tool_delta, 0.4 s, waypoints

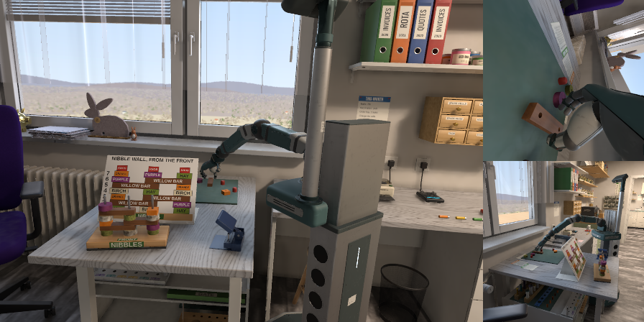R -170 531 1800, 16 85 50, -95 0 30, 49, tips 15 15 124, 24 79 126, 6 79 125. Base. Camera 1341, 1 23 97, 100 -4 0

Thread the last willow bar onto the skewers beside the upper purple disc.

R506500509500500500495t500504500i500495500m500497500
